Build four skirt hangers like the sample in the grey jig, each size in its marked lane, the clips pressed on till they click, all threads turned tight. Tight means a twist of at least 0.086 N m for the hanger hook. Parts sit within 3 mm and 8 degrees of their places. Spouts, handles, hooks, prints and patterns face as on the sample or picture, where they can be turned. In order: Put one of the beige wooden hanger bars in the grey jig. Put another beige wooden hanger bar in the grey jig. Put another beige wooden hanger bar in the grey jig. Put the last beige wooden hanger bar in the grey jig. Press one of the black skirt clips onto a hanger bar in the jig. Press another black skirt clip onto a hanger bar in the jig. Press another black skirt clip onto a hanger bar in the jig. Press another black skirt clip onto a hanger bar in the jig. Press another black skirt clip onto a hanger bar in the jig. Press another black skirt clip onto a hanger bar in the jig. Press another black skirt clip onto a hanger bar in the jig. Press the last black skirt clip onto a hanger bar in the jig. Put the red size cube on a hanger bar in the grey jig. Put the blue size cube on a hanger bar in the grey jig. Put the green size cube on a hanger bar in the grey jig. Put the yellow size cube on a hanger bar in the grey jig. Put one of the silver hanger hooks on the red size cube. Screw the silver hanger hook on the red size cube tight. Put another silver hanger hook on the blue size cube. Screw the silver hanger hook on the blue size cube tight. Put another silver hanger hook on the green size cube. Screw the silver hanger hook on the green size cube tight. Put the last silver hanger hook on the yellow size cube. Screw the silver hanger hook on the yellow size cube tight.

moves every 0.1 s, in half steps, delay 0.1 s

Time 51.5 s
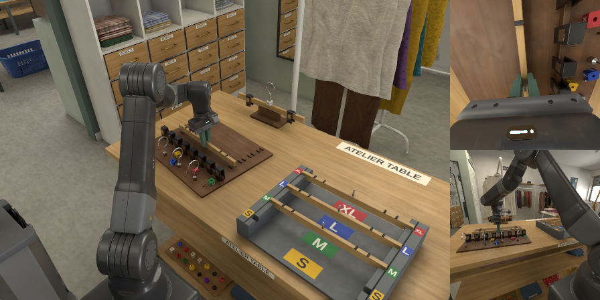C537 R470700530501600500424501435011e441596454

R532428438500498500500
R542450420
R550472408500498500500
R552486404
R552494402500498500500
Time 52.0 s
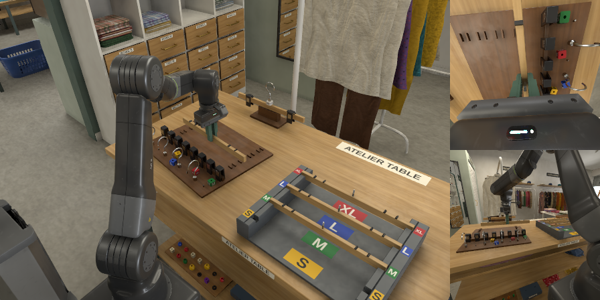C537 R479684513501600501425501434011e443584437

R550496402
R550496402498498500500
R552496402498498500500
R552496402500498500500
R552496402
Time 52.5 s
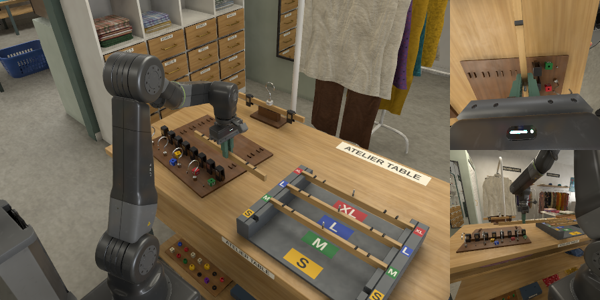C537 R494683486500600500426500433011e447578421

R550498402498498498500
R550498404498496498500
R552496404
R552496402
R552496402500498500500
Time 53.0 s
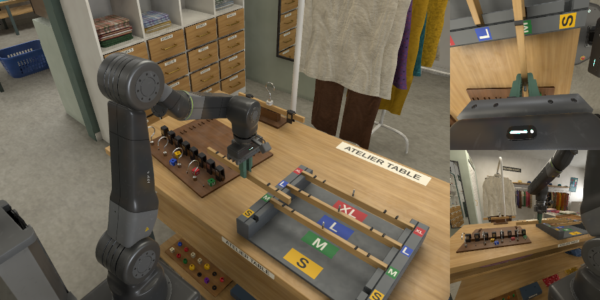C537 R508683459500600500428501431011e449574409

R552498404
R552498404
R552496404498498498500
R552496404
R552496404498498500500
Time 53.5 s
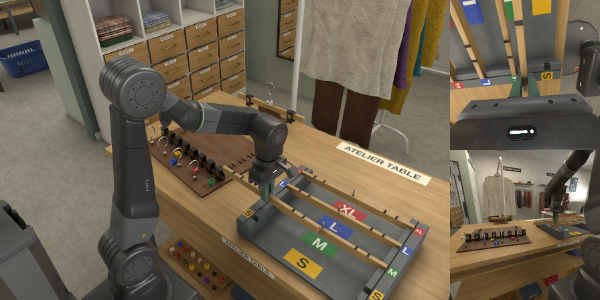C537 R523683432500600501429501430011e452573400

R552498404
R552498406500498498500
R548500414
R542504422498498500500
R534510436498498500500
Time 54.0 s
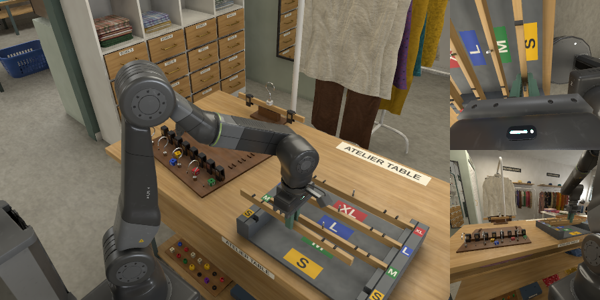C537 R536682406500600501430501428011e459574395

R528514452
R518516470
R508516484
hold
R498502500
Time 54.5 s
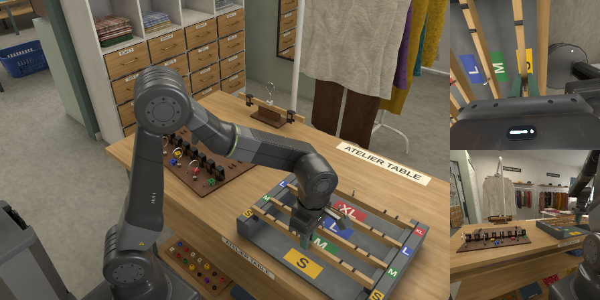C537 R543687394500600500431500428011e466576393

hold
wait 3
R498498502
R496498504
hold
hold
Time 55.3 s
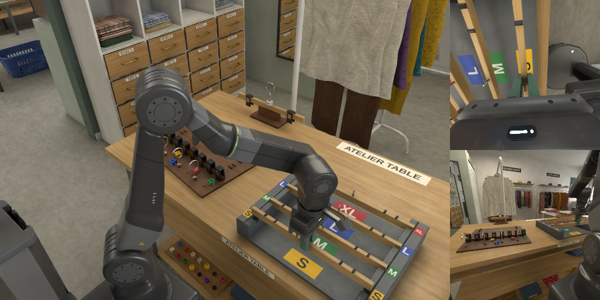C537 R543687394500600500431500428011e466576393

hold
R498508498
R498516498500498500500
R500518500
R500518500
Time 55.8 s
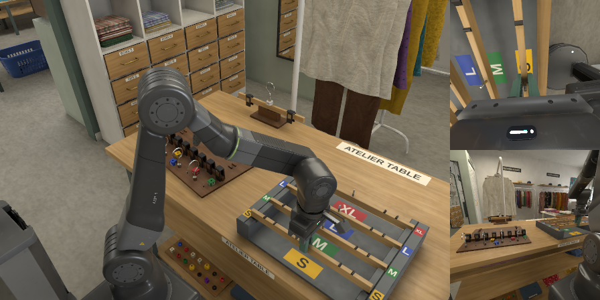C537 R543690394500600500431500427011e467577393

R498518500
R498516502
R498510500
hold
hold
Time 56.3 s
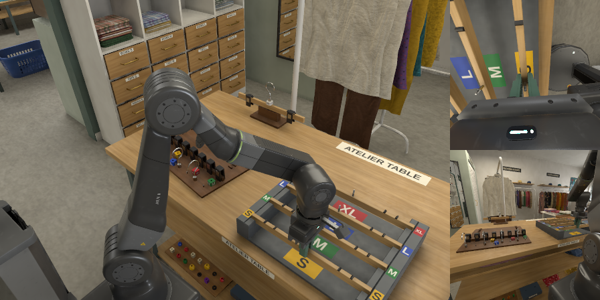C537 R543694394501600500431500427011e470578394

hold
R498500500500500500517
hold
hold
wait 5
R498480502
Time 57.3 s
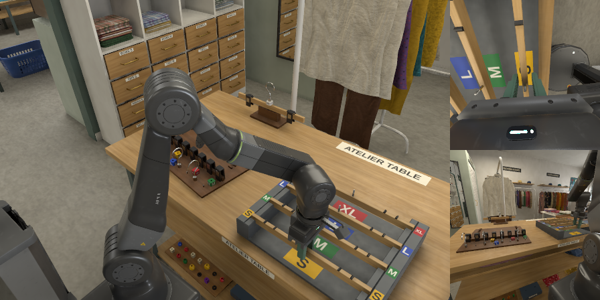C537 R543694394500600500431500427028e470578394

R496462504500500500510
R488456514
R480458528
R464464554500502500500
R450476576
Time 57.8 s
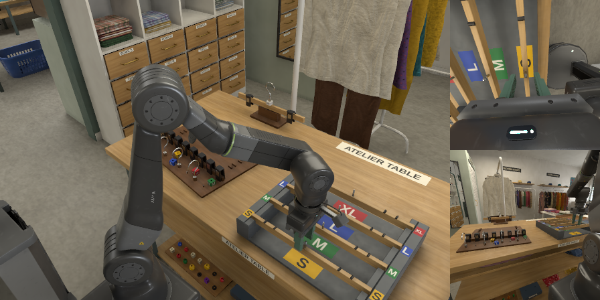C537 R541685397500600500431500427038e464575394

R442484586500504500500
R440490586
R440492586
R442494588500502502500
R442494588500504502500
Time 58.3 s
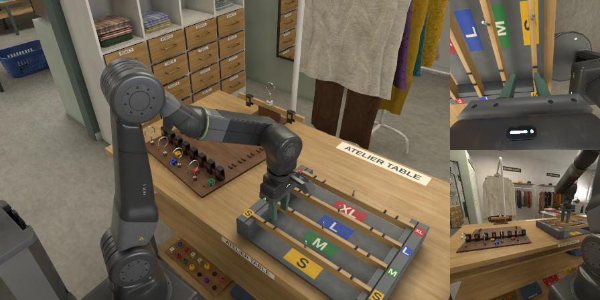C537 R526681420501600500430500429038e451573397

R442494588502504500500
R442494588
R442494588502502500500
R444494588
R444494588500504502500
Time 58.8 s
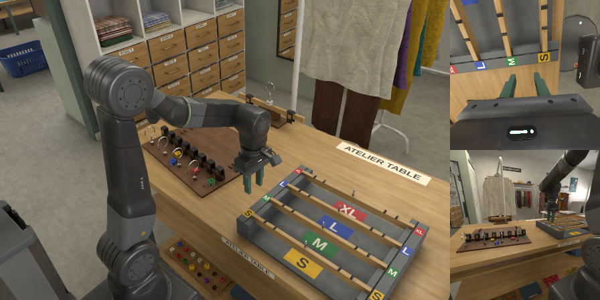C537 R510679444501600500428500431038e445572400

R442494588
R442496588502502500500
R444498586502502500500
R446504584
R452514576502502500500
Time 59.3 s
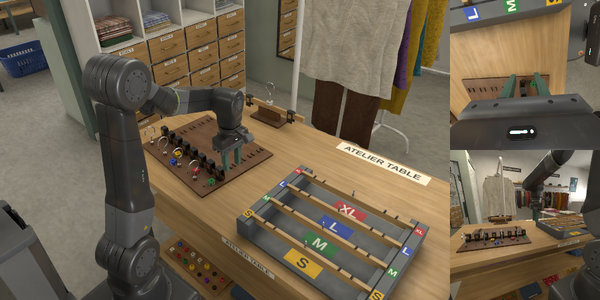C537 R494678469501600499426500433038e443573408

R460526562502504500500
R472536544
R482538526
R490532512
R496524504
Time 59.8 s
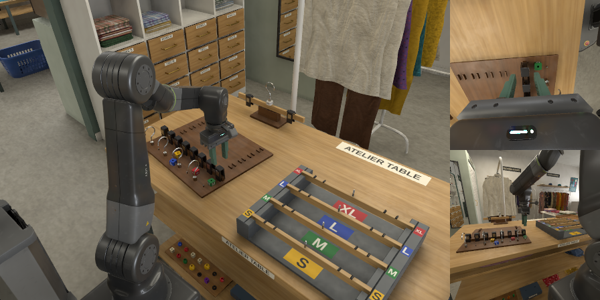C537 R485686484501600500424500434038e443576419

R500512500
R500502498
hold
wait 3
R500500498
R502500496
